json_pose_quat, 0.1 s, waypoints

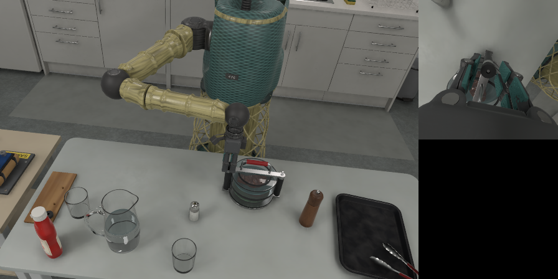R 625 95 148, 0 -1 -100, -99 -17 0, 42. Base. Camera 1578 203 1071, -75 -15 -65, -26 96 7
{"arm": {"position": [0.625, 0.095, 0.148], "rotation": [0.001, 0.764, -0.645, 0.004], "gripper": 0.042}, "base": [0.000, 0.000, 0.000]}

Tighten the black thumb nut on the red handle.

{"arm": {"position": [0.625, 0.096, 0.149], "rotation": [0.000, 0.770, -0.638, 0.003]}, "base": [0.000, 0.000, 0.001]}
